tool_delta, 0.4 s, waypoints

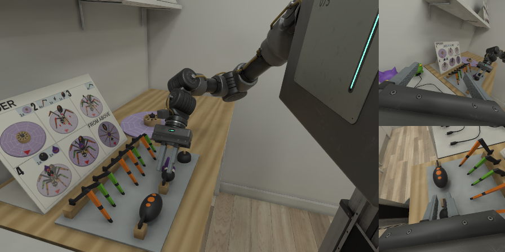R -49 394 523, -17 71 -69, -97 0 25, 20. L -223 180 86, -45 15 88, 89 4 44, 110. Base. Camera 485, 2 44 90, 100 -5 0

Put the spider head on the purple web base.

R476500524500500500500 L500500500 B500500500
